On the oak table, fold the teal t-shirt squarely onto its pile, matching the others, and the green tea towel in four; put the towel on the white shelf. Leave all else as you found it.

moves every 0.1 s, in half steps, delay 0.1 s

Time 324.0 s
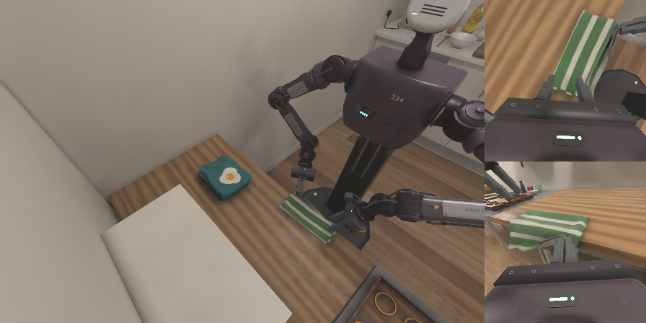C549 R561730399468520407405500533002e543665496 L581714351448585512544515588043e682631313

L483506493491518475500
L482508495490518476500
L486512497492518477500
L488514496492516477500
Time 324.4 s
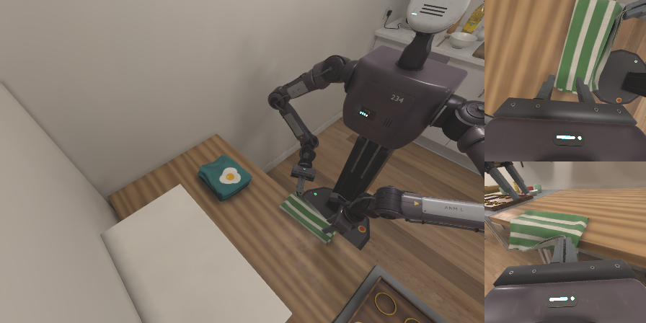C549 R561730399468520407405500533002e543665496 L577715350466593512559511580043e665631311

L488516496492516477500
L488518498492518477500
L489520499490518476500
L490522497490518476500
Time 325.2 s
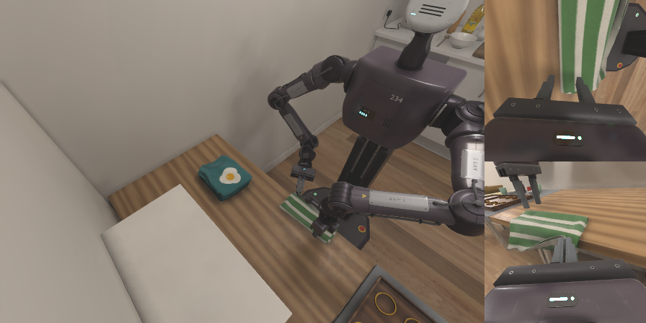C549 R560730399468520407405500533002e543665496 L571724348500600505578497563043e636631318

hold
hold
hold
L518500487496496498493
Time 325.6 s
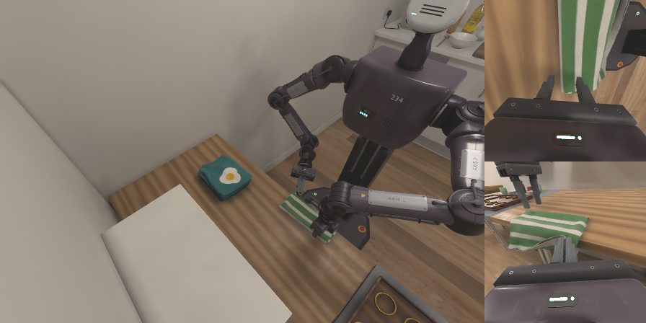C549 R561730399468520407405500533002e543665496 L571724348500600505578497563043e636630318

L536500476493492496487
L539502474492492498500e522494489
L536504476492492498485e516490491
L527506480492492498500e507490495
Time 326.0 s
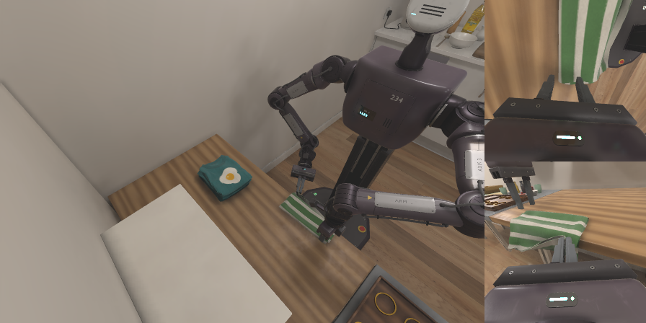C549 R561730399468520407405500533002e543665496 L578724343502600500574499567035e639630316

L521508486495492497500e501492498
L516508491496496498500e501492498
L513510493e501492498
L509512496
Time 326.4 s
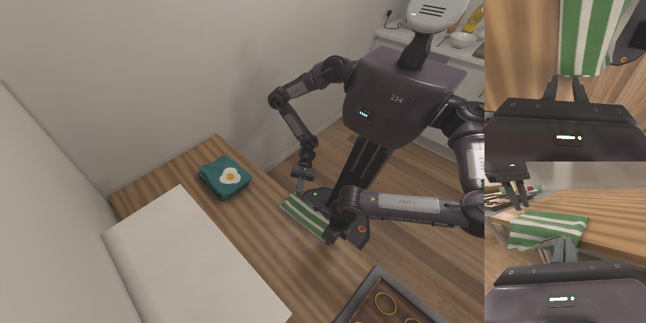C549 R561730399468520407405500533002e543665496 L582726340503600496572501570028e641628315

L507514499
L505510498
L503502499
hold
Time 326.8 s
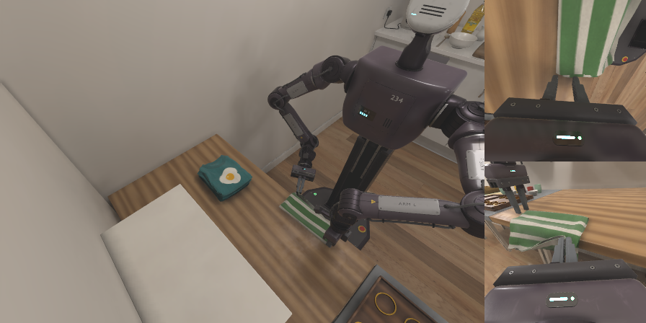C549 R561730399468520407405500533002e543665496 L583729340503600496572500570028e641628315

hold
L502504501
L504510502
L504514502
L502512501
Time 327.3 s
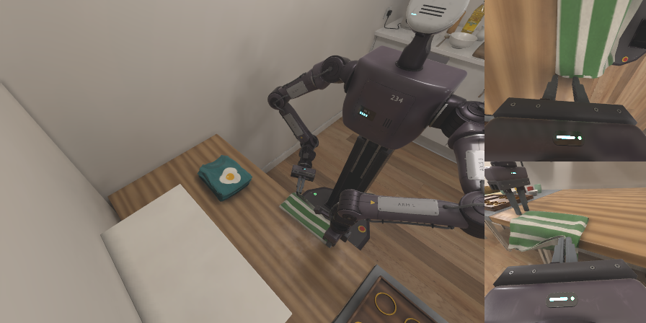C549 R561730399468520407405500533002e543665496 L583730340503600496572500570028e641629315

L502510501
L504508500
hold
L503510499500498500492
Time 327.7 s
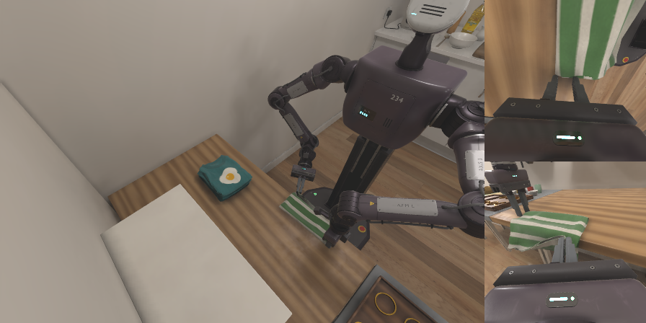C549 R561730399468520407405500533002e543665496 L583731340503600496572500570028e641629316

hold
hold
hold
L503508499
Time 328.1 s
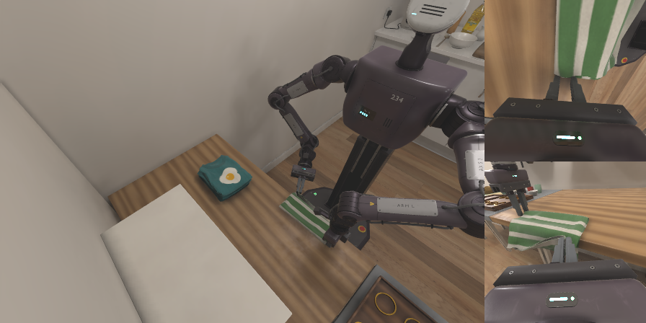C549 R561730399468520407405500533002e543665496 L583732340503600497571500570021e641630316

hold
L503508499497500501492
hold
hold
